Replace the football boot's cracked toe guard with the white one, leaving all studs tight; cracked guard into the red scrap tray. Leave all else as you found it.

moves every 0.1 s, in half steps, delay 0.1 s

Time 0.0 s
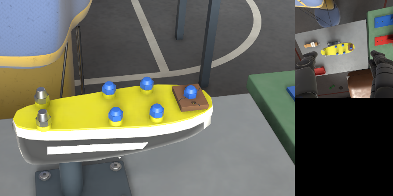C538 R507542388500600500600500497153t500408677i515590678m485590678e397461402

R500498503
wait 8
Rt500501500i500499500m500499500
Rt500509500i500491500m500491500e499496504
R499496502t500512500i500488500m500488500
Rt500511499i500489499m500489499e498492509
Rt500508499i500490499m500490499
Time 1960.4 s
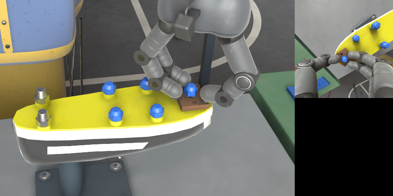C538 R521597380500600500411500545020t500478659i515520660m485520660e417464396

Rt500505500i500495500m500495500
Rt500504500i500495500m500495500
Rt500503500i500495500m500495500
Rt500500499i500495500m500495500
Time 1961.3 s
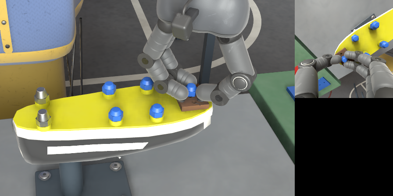C538 R520597381500600500411500545006t500483659i515510661m485511661e416464396

Rt500504498i500498498m500497498
Rt500500499i500502500m500502499
Rt500495500i500508500m500507499
Rt500493501i500509500m500509500
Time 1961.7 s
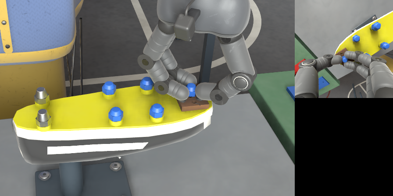C538 R521597381500600500410500543006t500484658i515512660m485513660e417464396

Ri500509500m500508500
Ri500504501
Rt500499500i500502500m500501500
hold
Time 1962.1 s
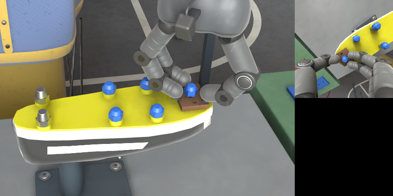C538 R521597380500600500410500543021t500478659i515521660m485521660e416464396

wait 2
R499498502500502500500
R498498503500506500500t500505500i500496500m500496500
Rt500506500i500495500m500495500
hold
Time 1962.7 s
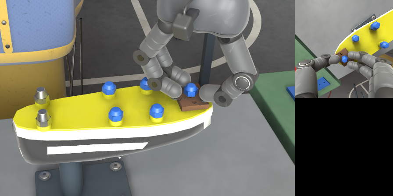C538 R520597381500600500411500545014t500481658i515518660m485518660e416464396

Rt500503500i500495500m500495500
Rt500498500i500495500m500495500
Ri500495500m500495500
Ri500495500m500495500
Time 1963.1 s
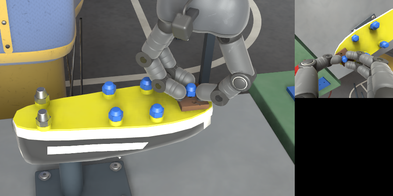C538 R520597381500600500411500545009t500482659i515513660m485513660e416464396

Ri500495500m500495500
Rt500501500i500498500m500498500
R502498501500498500500t500503499i500500499m500499499
R502498501500496500500t500505498i500499498m500498498
R502498501500494500500t500505498i500498498m500497498
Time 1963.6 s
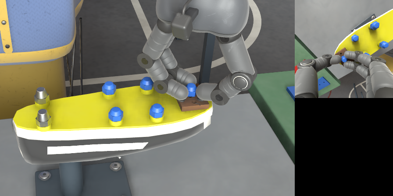C538 R520597381500600500410500544005t500483658i515510660m485511660e416464396

Rt500502499i500500499m500499499
Rt500497500i500506500m500505499
Rt500494501i500509501m500509500
Ri500509501m500509500
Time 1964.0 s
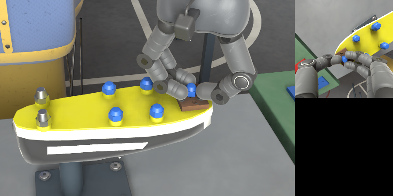C538 R521597381500600500410500543008t500482658i515513659m485513660e416464396

hold
hold
hold
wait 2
R499498502500504500500
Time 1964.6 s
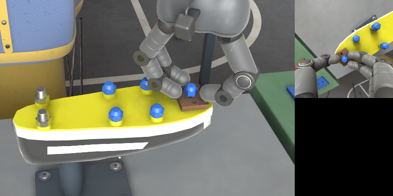C538 R520597381500600500410500543021t500478659i515521661m485521660e416464396

R499500502500508500500t500505500i500495500m500496500
Rt500506500m500495500
R500498503i500494500m500495500
Rt500504500i500495500m500495500
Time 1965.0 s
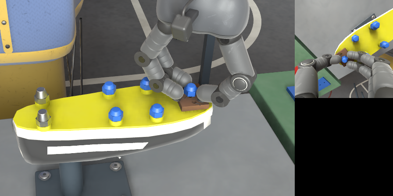C538 R520597380500600500411500546012t500482659i515517660m485517660e416464396

Rt500498500i500494500m500495500
Ri500494500m500495500
Ri500494500m500495500
Ri500500499m500495500
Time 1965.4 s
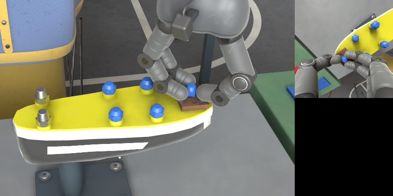C538 R520597381500600500411500546007t500481659i515510661m485512661e416464396

R502498501t500501499i500499499m500499499
R502498501500496500500t500503498i500498498m500499498
R502498501t500505498i500496498m500497498
R502498501500496500500t500505498i500495498m500496498
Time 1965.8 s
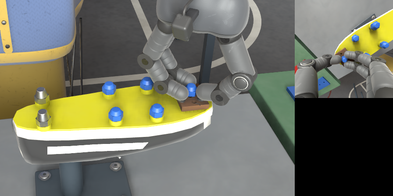C538 R520597381500600500410500544005t500483657i515510660m485511660e416464396

R502498501500496500500t500502500i500499499m500499499
Rt500497501i500506500m500505500
Rt500494501i500510500m500509500
Rt500494501i500510500m500509500
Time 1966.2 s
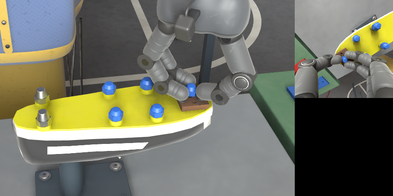C538 R521597381500600500410500543011t500482658i515514660m485515660e416464396

Ri500507500m500507500
Ri500503500m500503500
hold
Rm500499500
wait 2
R499498502500504500500
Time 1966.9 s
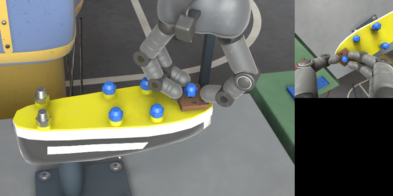C538 R521597381500600500410500543021t500478659i515521660m485520660e416464396

R498496503500508500500t500505500i500496500m500496500
Ri500495500m500495500
R500498503t500505500i500495500m500495500
Rt500504500i500495500m500495500
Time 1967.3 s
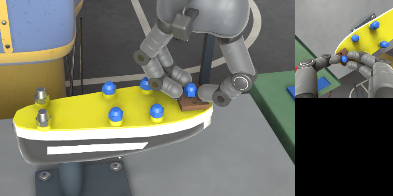C538 R520597381500600500411500546014t500481659i515518660m485518660e416464395

Rt500503500i500495500m500495500
Rt500498500i500495500m500495500
Ri500495500m500495500
Ri500500499m500495500
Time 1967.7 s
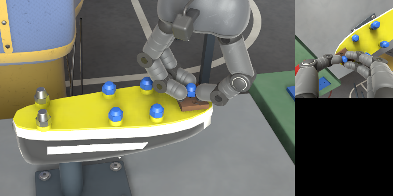C538 R521597381500600500411500546006t500484659i515512660m485512660e416464395

Rt500502499i500499499m500499499
R502498501498496499500t500504498i500498498m500499498
Rt500506497i500497498m500497497
R500498503499496502500t500503499i500498499m500498499
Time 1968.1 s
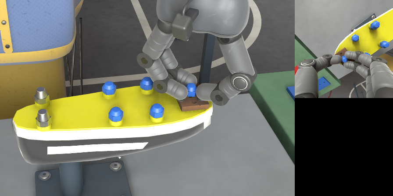C538 R520597381501600500410501544005t500484658i515511660m485511660e416464396

Rt500499500i500499500m500499500
R500496503500498500500t500498501i500501501m500501501
Rt500496500i500503500m500502500
R499498502t500495500i500504500m500504500
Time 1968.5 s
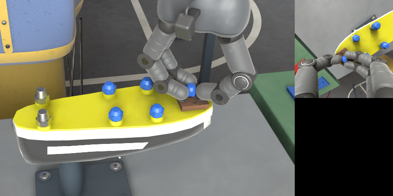C538 R521597381500600500410500543006t500483658i515511660m485511660e416464396

Rt500495500i500505500m500505500
Ri500507500m500510500
Rt500499500m500507500
hold
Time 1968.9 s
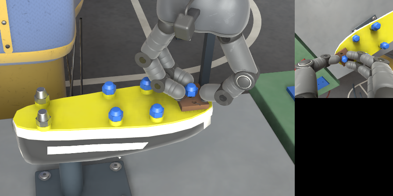C538 R520597381500600500410500543017t500478658i515517660m485517660e416464396

Rm500501499
hold
Rm500499500
R502498501500504500500
R502498501500506500500t500505500i500496500m500496500
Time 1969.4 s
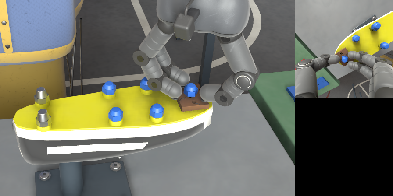C538 R520597381500600500410500543021t500478658i515520660m485521660e416464396

R500498503500506500500i500495500m500495500
Rm500495500
R499498502t500503500i500495500m500495500
Rt500503500i500495500m500495500
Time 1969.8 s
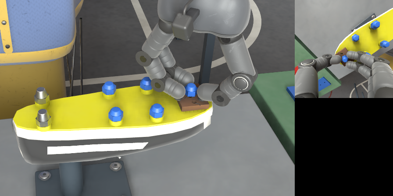C538 R521597381500600500411500546011t500482658i515516660m485516660e416464396

Rt500503500i500495500m500495500
Rt500504500i500495500m500495500
Rt500498500i500501500m500495500
R500498503500498500500t500500499i500499499m500499499
R500498503500496500500t500502498i500498498m500498498
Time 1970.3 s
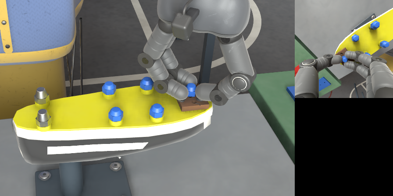C538 R521597381500600500411500546006t500484659i515512660m485511661e416464396

R500498503500494500500t500505498i500496499m500497498
Rt500503499i500498499m500498499
R500498503500498500500t500500499i500499500m500499500
R499498502500498500500t500498500i500502500m500501500
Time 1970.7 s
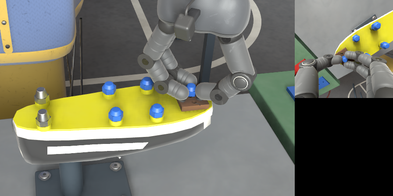C538 R521597381500600500410500543004t500485658i515511660m485511660e416464396

Rt500497500i500503500m500503500
Rt500496500i500504500m500504500
Rt500495500i500505500m500505500
Ri500507500m500509500
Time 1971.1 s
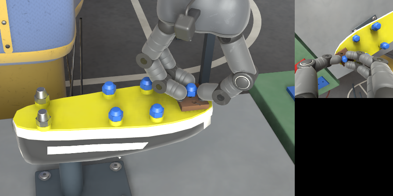C538 R521597381500600500409500543011t500481658i515515660m485514660e416464396

R500498503m500506500
hold
hold
hold
R500498503500504500500
